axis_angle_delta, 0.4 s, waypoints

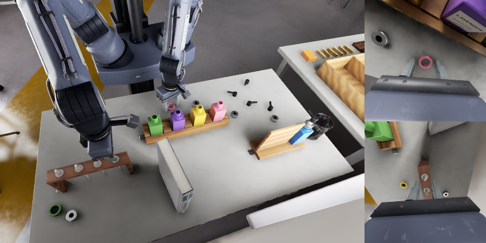R 531 -271 168, 0 0 -100, 98 -20 0, 28. L 333 9 18, 0 0 -100, 19 -98 0, 50. Base. Camera 826 -215 693, -48 28 -83, 44 90 5

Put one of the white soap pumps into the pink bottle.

right position: 0.0 0.0 0.0; rotation: 0.50 -0.57 0.66 0.3
left position: 0.1 0.0 -0.3; rotation: -0.74 -0.67 -0.01 0.2; gripper: 3.0
base: 0.0 0.0 0.0
